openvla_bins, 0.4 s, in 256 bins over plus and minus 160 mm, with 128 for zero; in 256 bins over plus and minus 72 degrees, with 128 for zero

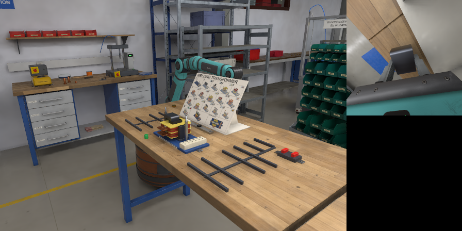R 369 -37 1514, 3 95 31, -97 10 -22, 50. Base. Camera 495, -3 -95 -31

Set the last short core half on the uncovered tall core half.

128 126 127 128 128 128 92 128 128 128
